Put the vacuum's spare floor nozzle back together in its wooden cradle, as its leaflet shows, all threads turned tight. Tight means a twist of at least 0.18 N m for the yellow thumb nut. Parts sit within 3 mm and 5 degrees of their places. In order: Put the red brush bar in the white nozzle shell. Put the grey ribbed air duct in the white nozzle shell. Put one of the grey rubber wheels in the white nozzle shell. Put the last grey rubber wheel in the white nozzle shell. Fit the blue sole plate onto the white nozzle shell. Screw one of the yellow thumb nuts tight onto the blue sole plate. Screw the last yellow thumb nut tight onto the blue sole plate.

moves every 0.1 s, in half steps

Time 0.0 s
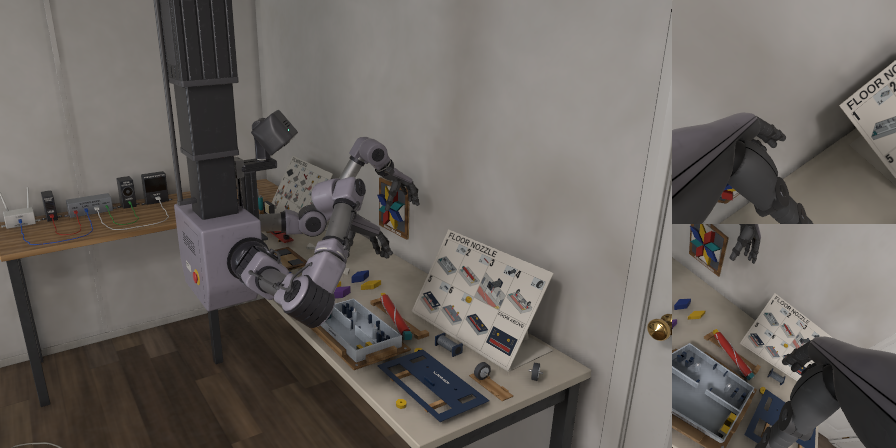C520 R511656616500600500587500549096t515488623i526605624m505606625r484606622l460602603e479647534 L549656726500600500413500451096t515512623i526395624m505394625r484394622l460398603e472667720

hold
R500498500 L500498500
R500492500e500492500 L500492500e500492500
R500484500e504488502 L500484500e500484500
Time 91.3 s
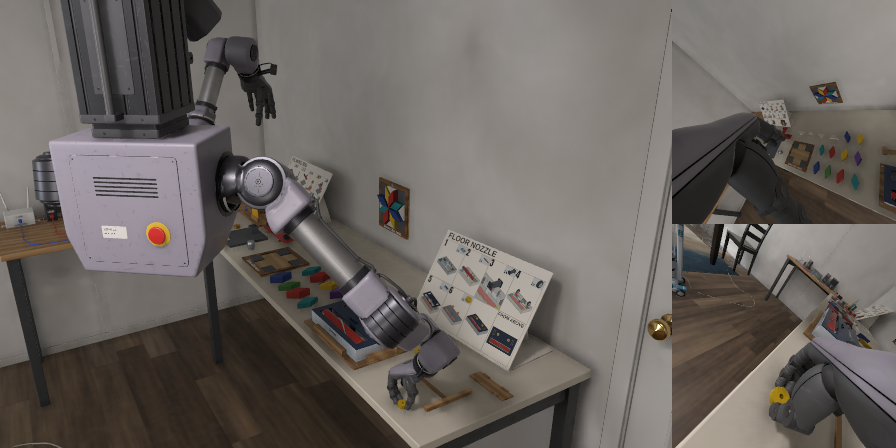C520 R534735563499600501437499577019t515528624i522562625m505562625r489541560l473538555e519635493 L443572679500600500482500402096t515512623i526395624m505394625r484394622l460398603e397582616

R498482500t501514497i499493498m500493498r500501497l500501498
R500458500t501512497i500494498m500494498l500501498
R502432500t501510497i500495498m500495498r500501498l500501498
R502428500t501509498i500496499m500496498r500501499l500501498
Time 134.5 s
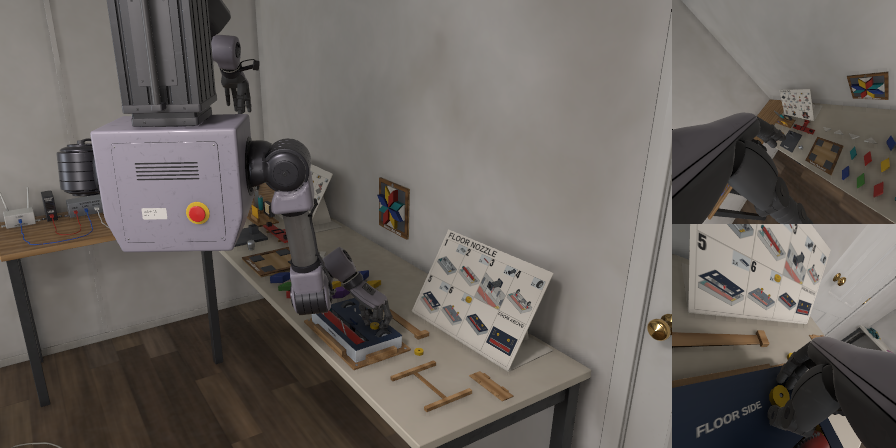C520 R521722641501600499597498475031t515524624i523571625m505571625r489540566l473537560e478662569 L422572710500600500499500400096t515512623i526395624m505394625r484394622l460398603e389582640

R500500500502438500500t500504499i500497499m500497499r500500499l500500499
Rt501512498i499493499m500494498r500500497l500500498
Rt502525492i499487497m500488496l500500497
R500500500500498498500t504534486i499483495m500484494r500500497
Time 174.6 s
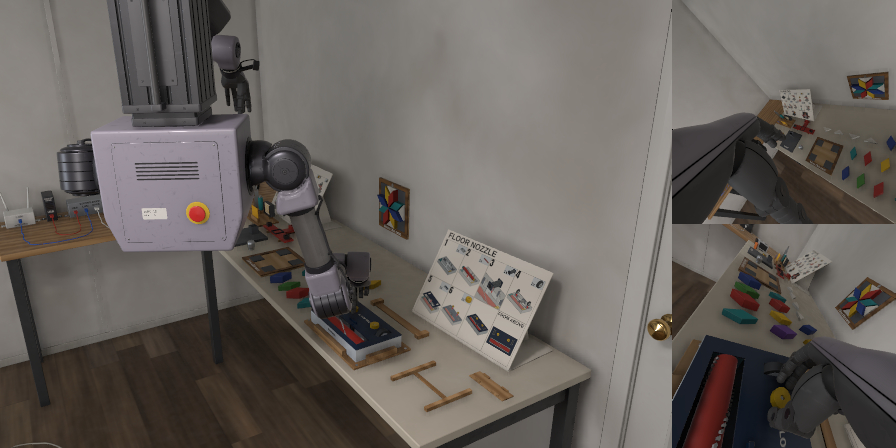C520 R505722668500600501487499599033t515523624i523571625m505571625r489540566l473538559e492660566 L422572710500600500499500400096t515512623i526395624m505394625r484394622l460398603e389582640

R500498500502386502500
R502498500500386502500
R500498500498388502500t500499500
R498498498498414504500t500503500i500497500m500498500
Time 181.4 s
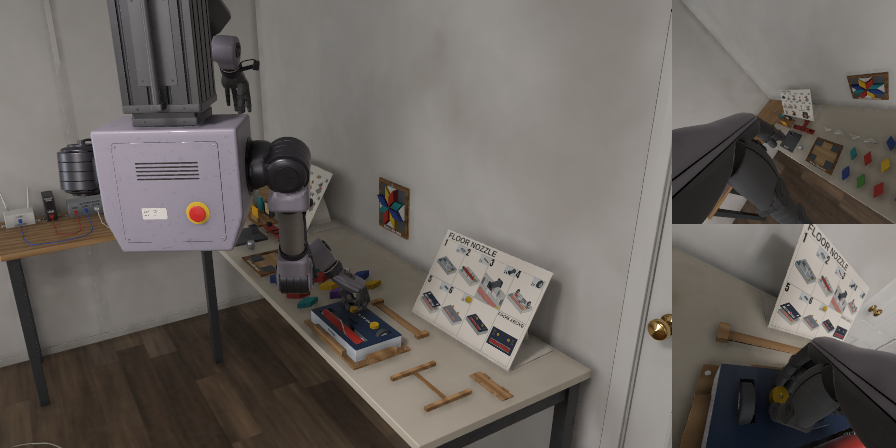C520 R506722668502600500600498494020t515529624i522564626m505565625r489540565l473537559e467657590 L422572710500600500499500400096t515512623i526395624m505394625r484394622l460398603e389582640

R498500500500502500500t504538482i498481492m500483491r500500497
R500500500500518500500i498479492m500481492r500500497l500500498
R500500500500540500500l500500498
R502500500500556500500m500481492r500500497l500500498
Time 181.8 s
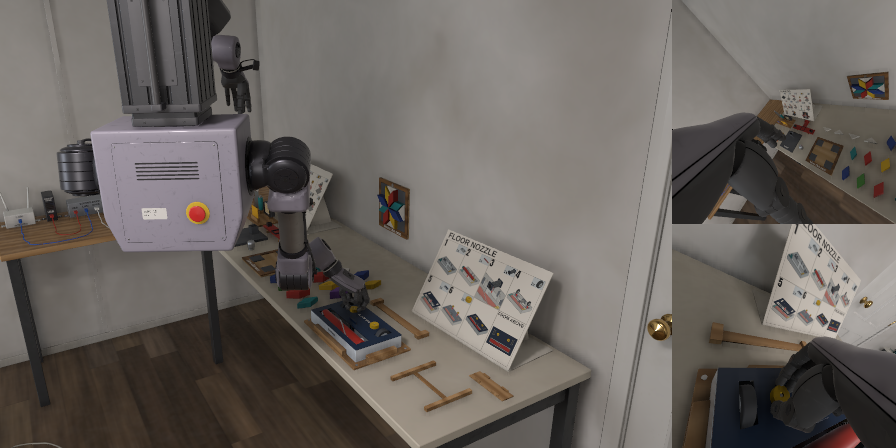C520 R506722668501600500599499485018t514531624i522564625m505565625r489540562l473537556e467655595 L422572710500600500499500400096t515512623i526395624m505394625r484394622l460398603e389582640

R500500498500558500500t507536483m500480491r500501497l500500498
R500500498500554500500
R500500496498550502500t511536483i498481492m500479490r500501497l500501498
R498500496498548502500
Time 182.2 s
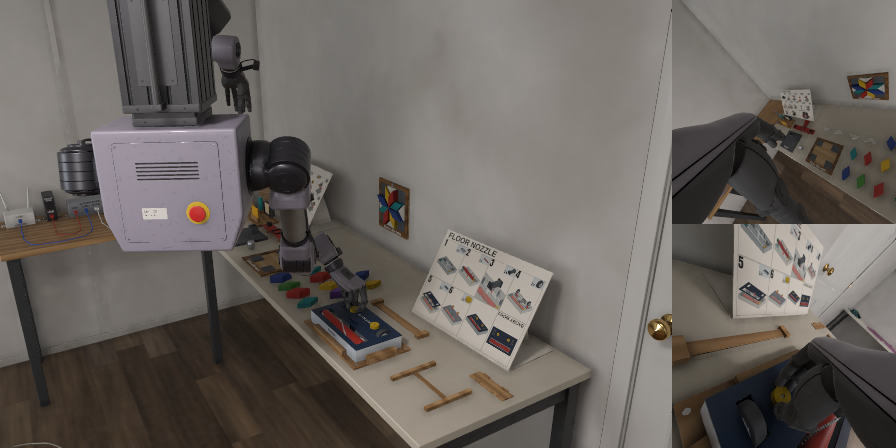C520 R507722668501600500583499444018t509531624i522562625m505566626r488541558l473538554e468649607 L422572710500600500499500400096t515512623i526395624m505394625r484394622l460398603e389582640

R498500496498546500500t513537483r500501498l500501498
R496500496500538500500
R496500496500530502500
R496502496498520502500t514537483r500501500l500501499
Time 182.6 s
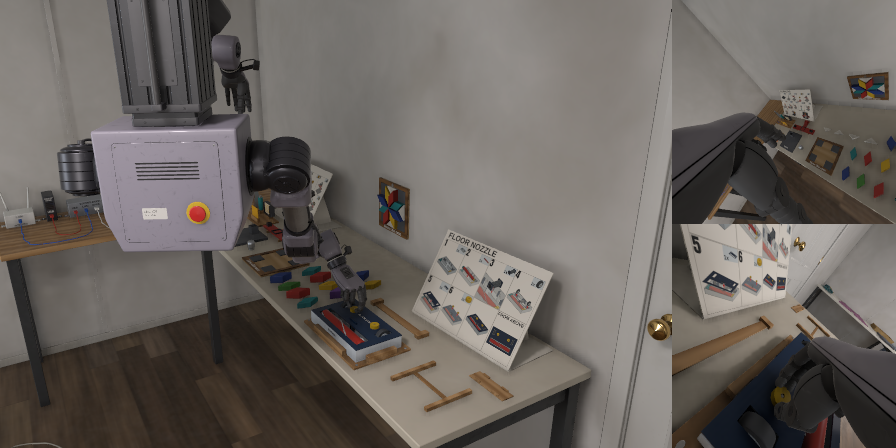C520 R507722668501600500565499424018t509531624i522562625m505565626r488542556l473539552e470642615 L422572710500600500499500400096t515512623i526395624m505394625r484394622l460398603e389582640

hold
Rt515537482l500501499
hold
Rt514533486i499484494m500482492l500501500
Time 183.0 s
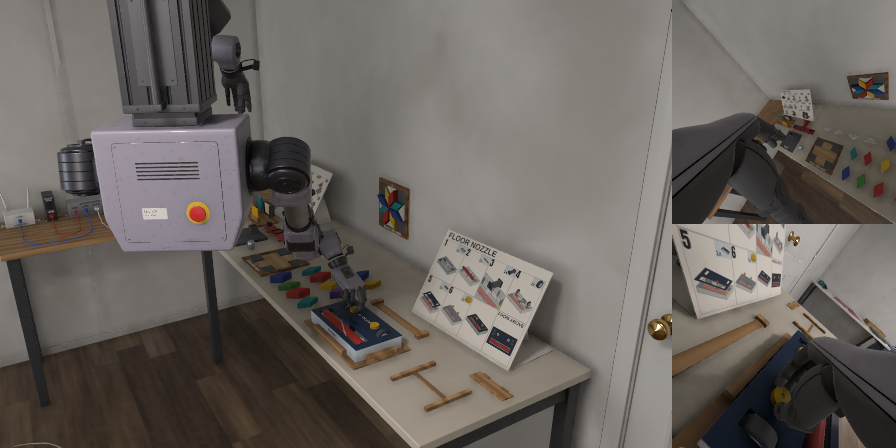C520 R507722668501600499563498422018t510531624i522562625m505565626r488543556l472540551e471640618 L422572710500600500499500400096t515512623i526395624m505394625r484394622l460398603e389582640

Rt506514496i499493498m500492497
Rt499500500i500500499m500500501l500499500
Rt499500500i500501500m500501500l500499500
Rt500499500
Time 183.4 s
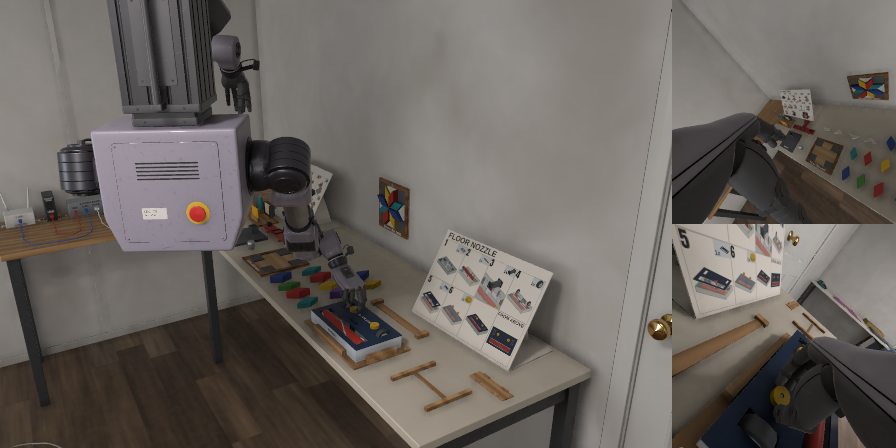C520 R507722668501600499562498422022t509528624i522565625m505567626r488543556l472539551e471640618 L422572710500600500499500400096t515512623i526395624m505394625r484394622l460398603e389582640

Ri500501500m500501499
Rt500498500i500501500m500502500
Rt501494500i500504500m500505500r500499502l500500502
Rt503493500i501506500m500505500r500499505l500499504
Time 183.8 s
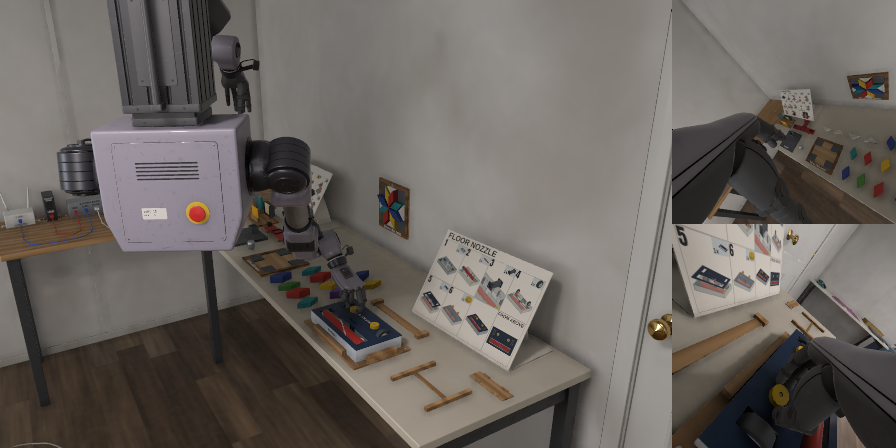C520 R506722668501600498562498422029t510525624i522568626m505570626r488543557l472539552e471640618 L422572710500600500499500400096t515512623i526395624m505394625r484394622l460398603e389582640

Rt504496500i501507499m500503499r500499505l500499506
Rt505498500i500502499m500500499r500499505l500498505
Rt503500500i500499500r500499505l500499504
Rt502500500m500499500r500499504l500500503
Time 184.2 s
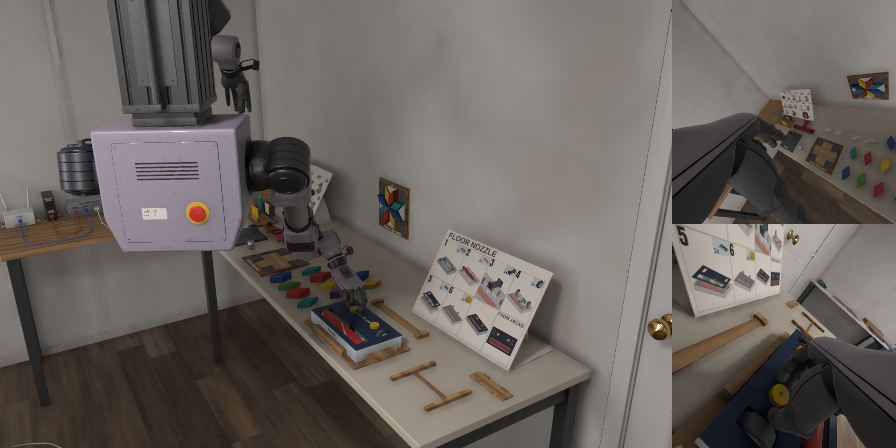C520 R506722668501600498562498422034t515522624i523571625m505571625r489541564l473537558e471640618 L422572710500600500499500400096t515512623i526395624m505394625r484394622l460398603e389582640

Rt501501500r500499503
Rl500500501
hold
hold
R500500500502456500500
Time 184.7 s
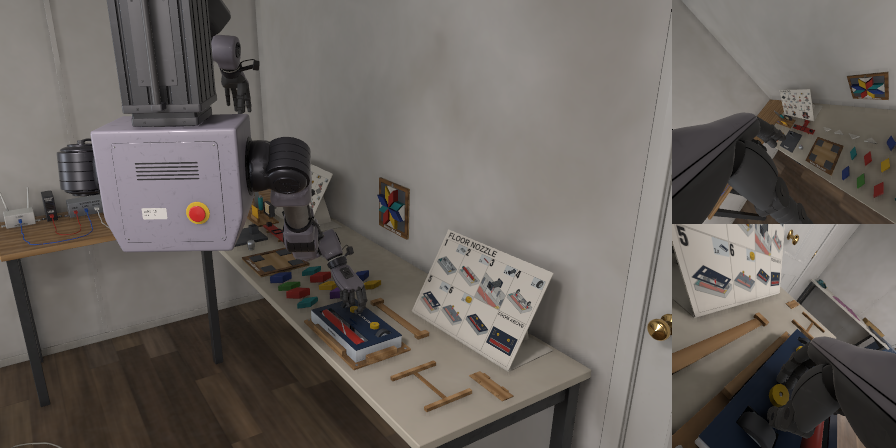C520 R506722668501600499564499423033t515523624i523571625m505571625r489540566l473538559e471640618 L422572710500600500499500400096t515512623i526395624m505394625r484394622l460398603e389582640

R500498500502410500500
R497502492500388500500
R498500500500388498500i500499500m500499500
R500500500502428498500t500502500
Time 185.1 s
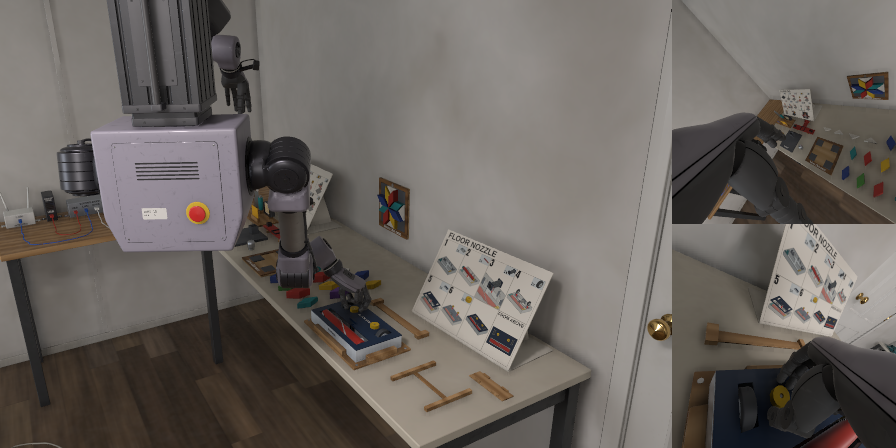C520 R506722668501600499598499481033t515523624i523571625m505571625r489540566l473537559e467655594 L422572710500600500499500400096t515512623i526395624m505394625r484394622l460398603e389582640

R498500500502470498500t500509498i500495499m500496499r500500498l500500499
Rt500501500i500499500m500499500r500500501l500500501
Rt500506499i500496499m500496499r500500499l500500499
R500502498t501515496i499492498m500492497r500500498l500500498
